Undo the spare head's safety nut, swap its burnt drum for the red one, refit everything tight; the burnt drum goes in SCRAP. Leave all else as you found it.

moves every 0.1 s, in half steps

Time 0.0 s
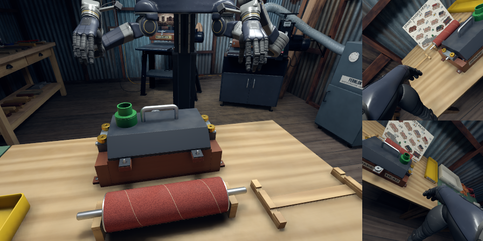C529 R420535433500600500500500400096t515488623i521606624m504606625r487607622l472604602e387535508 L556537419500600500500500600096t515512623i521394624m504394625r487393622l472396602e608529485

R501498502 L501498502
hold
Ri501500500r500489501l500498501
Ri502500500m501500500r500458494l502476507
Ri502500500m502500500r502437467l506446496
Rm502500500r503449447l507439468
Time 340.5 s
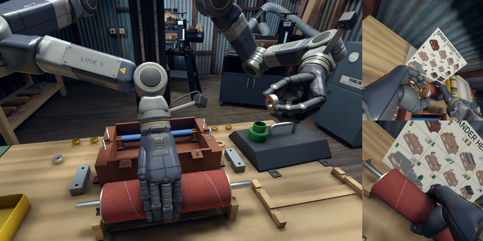C529 R494583317500600500521500402066t518510625i520591626m503590625r487589621l472599605e411512340 L549540340404520482474451583027t514475624i524434626m506433626r490457556l478458551e576542445

R498490501
R498474501499500498500
R496452502498500496500 L495498504
R493424503499498494500t499550484r501491500e478466495 L487500501
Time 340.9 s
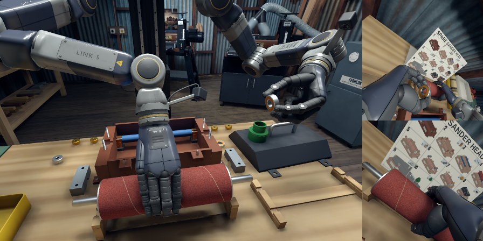C529 R494577317502600500521500402066t517510625i520591626m503590625r487590621l472599605e410510340 L548540339404520482474451583027t514475624i524434626m506433626r490457556l478458551e576542445

R486406508501496488500e462458498 L475502498
R463406515502496486500e433462508 L456506496
R436422524502496484500e408472524 L439510492
R417446531502496486500t499549484m501479496e391482540 L427512489
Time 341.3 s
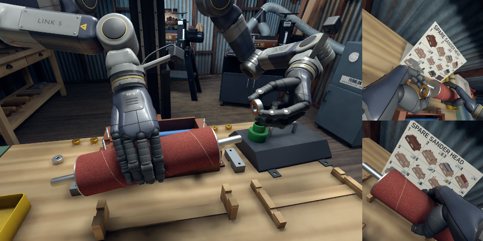C529 R485560320513599502524498403066t516510625i520591626m503590625r487590622l472599605e395503342 L538542337404520482474451583027t514475624i524434626m506433626r490457556l478458551e574544444

R413466535501498488500e396490551 L420512488
R430480529500498491500e423492548 L425512490
R456486520e449492534 L439510492499500498500
R481490511e478492514 L460508494
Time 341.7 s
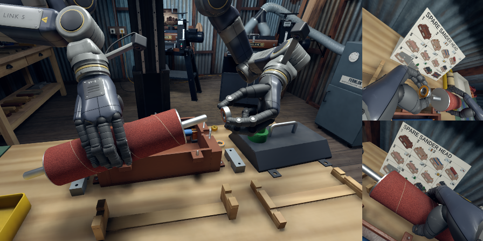C529 R471557325518598502525498403066t513509625i520590627m504590625r487591622l472599605e377502352 L523545335404521482474451583027t514475624i524434626m506433626r490457556l478458551e571547442

Re495496502 L474506496
Re501496497
hold
L498498505
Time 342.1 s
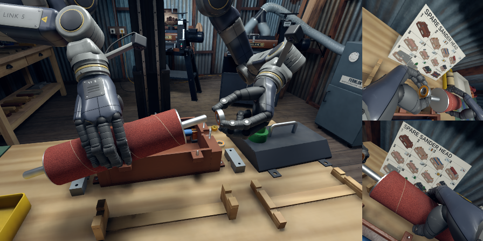C529 R472557325518598503525498403066t513509625i520590627m504590625r488591622l472599605e376501353 L521546334404521482473451583026t514475624i524434626m506433626r490457556l478458551e570548441

R497492503
Rt503550485m501480497r501491500 B499500500
B492500500
B478500501
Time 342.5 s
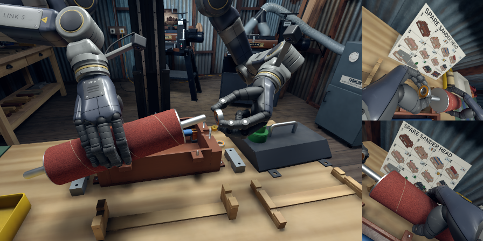C529 R471557326518598503525499403066t513509625i521590626m504590625r488591622l472599605e376501354 L521546335404521482473451583026t514475624i524434626m506433626r490457556l478458551e570548442

B463500501
B452500501
Rt504550485 B445500501
B444499501
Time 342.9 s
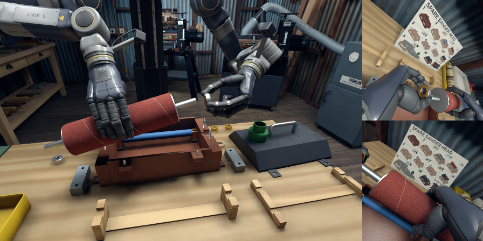C529 R467556350518598502526498403066t514509625i521590627m504590625r488591622l472599605e373501373 L517545359404521481473452583026t514475624i524434626m506433626r490457556l478458551e566548462

B449499501
B458500501
B471500501
B486500501
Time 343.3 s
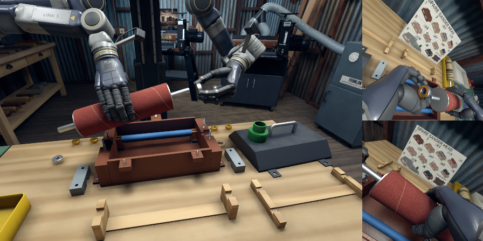C529 R464556366518598502526498403066t514509625i521590627m504590625r488591622l472599605e369501391 L514545375404521481473451583026t514475624i524434626m506433626r490457556l478458551e562548480

hold
Rt505550485r500491500
hold
hold
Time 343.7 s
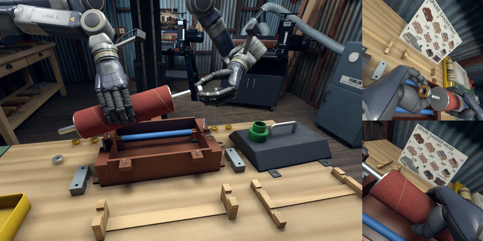C529 R465557364518598503526499403066t516509625i521590626m504590626r488590622l472599605e369501392 L514546373404521481473451583026t514475624i524434626m506433626r490457556l478458551e562548481

hold
hold
hold
Li497517494m500515494
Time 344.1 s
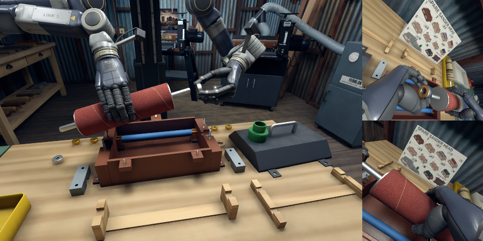C529 R464557365518598503526498403066t516509625i521590626m504590626r488590622l472599605e369501392 L514545375404521481473451583026t514475624i524434626m506433626r490457556l478458551e562548481

hold
R499492503
L491498509499498498500
L482496513499496498500
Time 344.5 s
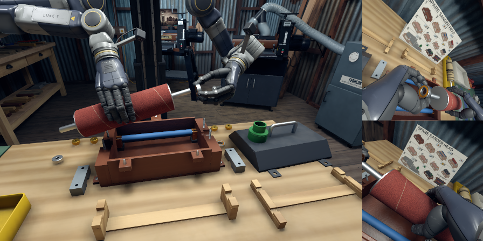C529 R465557365518598503526498403066t516509625i521590626m504590626r488590622l472599605e369501392 L513546375404522480472451583027t514475624i524434625m506433626r490457556l478458551e562548482

L480494509499494498500
L482498504
L488500503
hold
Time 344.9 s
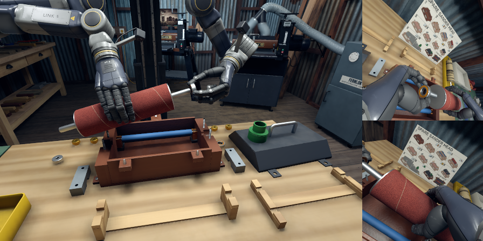C529 R464557365518598503526498403066t516509625i521590626m504590626r488590622l472599605e369501392 L510545375405522478470452582027t514475624i524434625m506433626r490457556l478458551e560549482

hold
Rt502550484
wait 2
L496500502
L491502500
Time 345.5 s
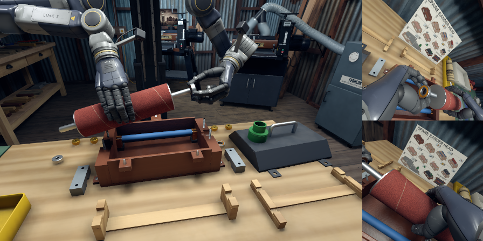C529 R464557365518598503526498403066t516509625i521590626m504590626r488590622l472599605e369501392 L509546375405522478470452582027t514475624i524434625m506433626r490457556l478458551e560549482

L489502500
L489500500500498500500
L492498501515494504500
L495498504535492509500
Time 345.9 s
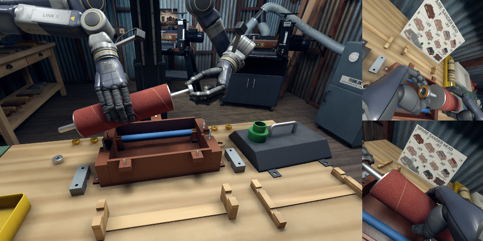C529 R464557365518598503526498403066t515509625i520590626m504590626r487590622l472599605e369501392 L508546374405522477469444577026t514475624i524434625m506433626r490457556l478458551e560549481

L497500503551490512500e549468447
L498500501561486514500
L498498501566484514500
L497498503566484516500e542456428
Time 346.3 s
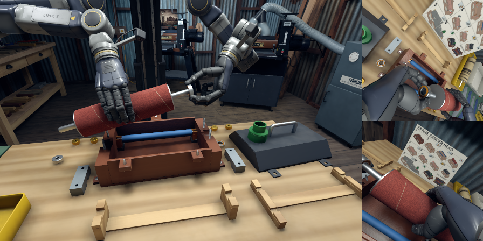C529 R464557365518598503526498403066t515509625i520590626m504590626r487590622l472599605e369501392 L508546374405523478470413540026t513475624i524434625m506433626r490457556l478458551e570542468

L495498504566486516500
L497498503564486515500
L496498502564484515500
L496498502566484514500e510464440
